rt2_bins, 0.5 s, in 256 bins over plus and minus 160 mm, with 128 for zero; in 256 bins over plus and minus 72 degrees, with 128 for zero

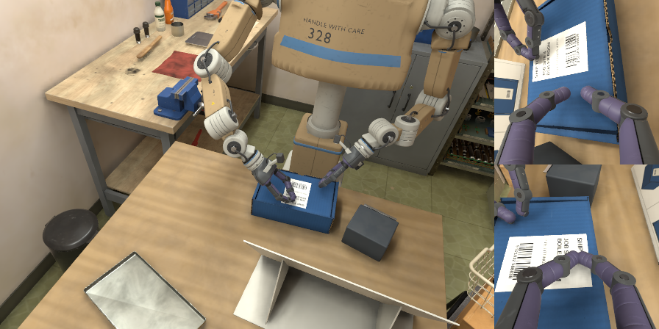R 415 -23 94, 2 79 -62, 100 -3 0, 0, tips 0 -4 145, 0 7 146. L 321 55 93, 46 -56 -69, -85 -5 -53, 12, tips 0 13 145, 0 -15 146. Base. Camera 1150 59 887, -70 -22 -68, -33 94 4

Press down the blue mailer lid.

0 119 97 148 128 128 128 171 128 96 135 128 166 139 127 144 146 127 123 126 116 128 150 124 128 115 128 128 128 128
